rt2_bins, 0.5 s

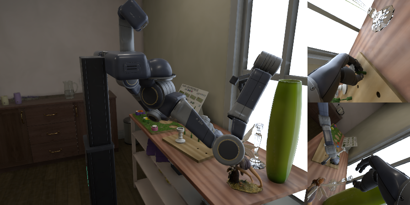R 478 -236 422, 40 23 -89, 20 92 33, 30, tips 14 24 125, 24 69 125, 7 69 125, -10 40 66, -22 39 60. L 568 76 46, 12 41 -91, -99 10 -9, 4, tips 15 -37 124, 23 -57 125, 6 -55 125, -9 -40 63, -20 -39 57. Base. Camera -210 -929 638, 35 90 -25, 93 -36 -2

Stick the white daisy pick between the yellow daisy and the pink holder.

0 128 128 128 128 128 128 176 128 128 128 128 128 128 128 128 128 128 128 128 128 128 128 123 140 185 128 128 131 255 128 128 128 128 128 128 128 128 128 127 128 125 128 128 126 128 128 128
